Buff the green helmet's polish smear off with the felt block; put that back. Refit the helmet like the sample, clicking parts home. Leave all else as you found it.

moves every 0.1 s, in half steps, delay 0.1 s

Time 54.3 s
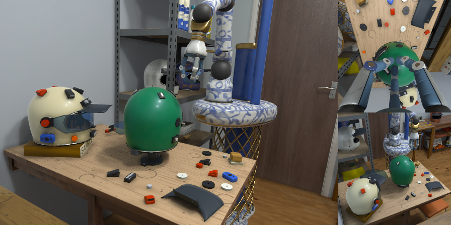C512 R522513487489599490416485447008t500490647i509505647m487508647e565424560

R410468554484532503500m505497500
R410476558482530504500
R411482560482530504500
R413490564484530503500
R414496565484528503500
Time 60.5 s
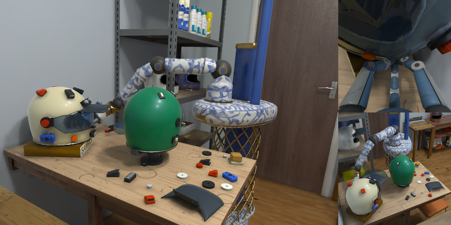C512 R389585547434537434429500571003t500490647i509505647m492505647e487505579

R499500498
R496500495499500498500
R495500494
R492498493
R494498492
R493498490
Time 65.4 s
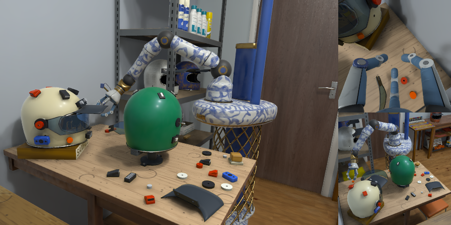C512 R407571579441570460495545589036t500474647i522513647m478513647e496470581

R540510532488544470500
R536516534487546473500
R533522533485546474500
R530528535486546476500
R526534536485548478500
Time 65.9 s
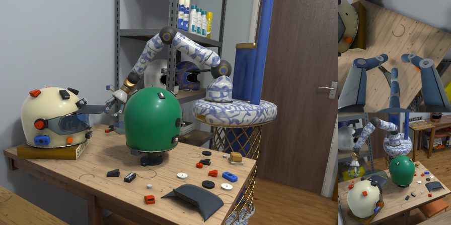C512 R417575588448581473542552574036t500474647i522513647m478513647e498465578

R523540538487550482500
R515544541487550482500
R510546544486548485500
R505548544487544486500
R503538534491534491500
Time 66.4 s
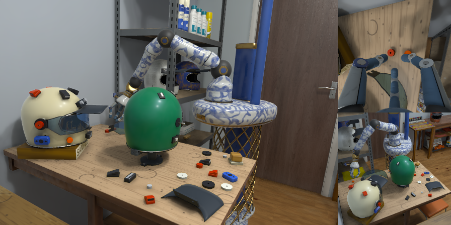C512 R422586599453587484577550540036t500474647i522513647m478513647e496470579

R501524520496522495500
R500510509497510499500
hold
hold
hold
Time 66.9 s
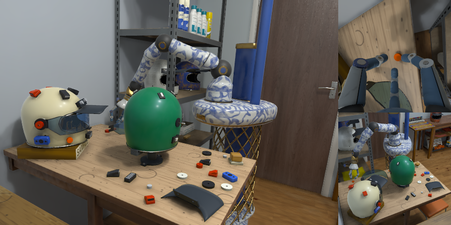C512 R423592604454588487585547523036t500474647i522513647m478513647e493475581

hold
R497506499
R494514496
R488526494502502499500
R486534493
R486532493
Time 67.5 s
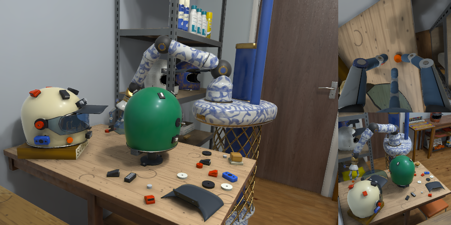C512 R421595604454588488585547523036t500474647i522513647m478513647e492478581

R489524496
R493514499
R497508499
Ri501500500
hold
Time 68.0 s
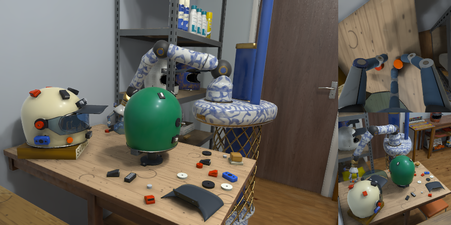C512 R419601603455588488585547522035t500474647i522512646m478512646e491483581

Ri501501500m499502500
hold
Rt500503500i498500501m502500501
Rt500505500i493497501m507497501
R498504501t500505500i492496501m508496501
Rt500505500i495498500m505498500
Rt500505500i500502500m500502500
Rt500502499i495499498m506500498
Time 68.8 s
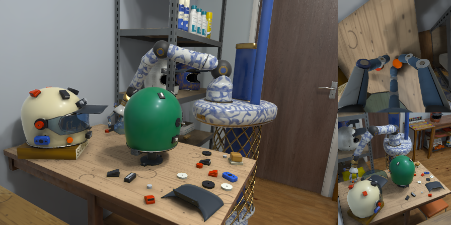C512 R419601603455588488585547522024t500480647i518508647m481508647e491484581

Rt500504498i490496496m510497496
Rt500506496i486494494m514495494
Rt500506497i486494494m514495494
Rm514496494
hold
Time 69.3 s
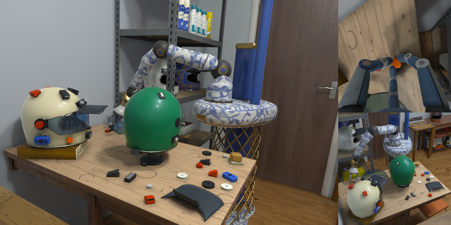C512 R419602603455588488585547522017t500487643i517505646m482505646e490484581

hold
hold
hold
hold
hold
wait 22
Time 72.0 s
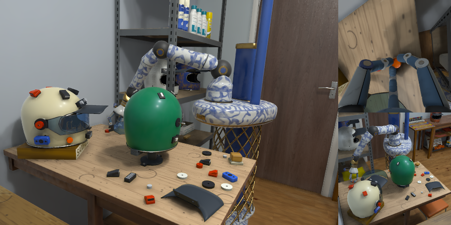C512 R419602603454588488585547522016t500489643i517504646m482504646e491484581

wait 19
R502496499
R504490500
R514474502
R522460505
R520458506e513462494
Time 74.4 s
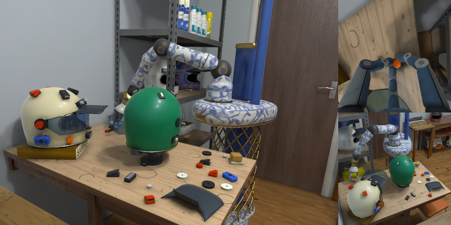C512 R421598603454588488585547522016t500489643i517504646m482504646e491481581

R516468506e510472493
R510484502e505486496
hold
hold
hold
hold
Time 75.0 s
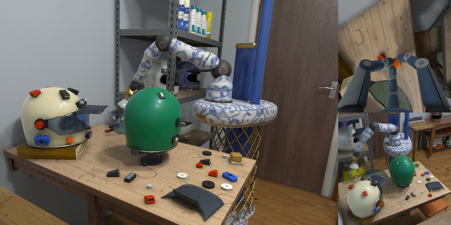C512 R423592604454588488585547522016t500489643i517504646m482504646e494475580

R501486497502498499500
R502468495503494496500
R506438490507488492500
R511412486511484490500
R518400478513480490500
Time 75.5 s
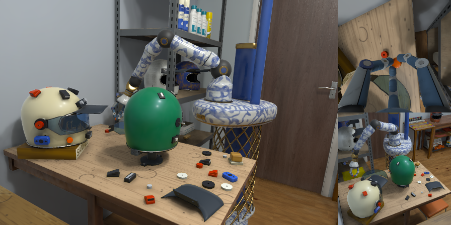C512 R425583602458590489585543530016t500489643i517504646m482504646e496470577

R523396474514478487500
R527398469515476486500
R532400465514474487500
R539404461514472487500
R545406459514472487500
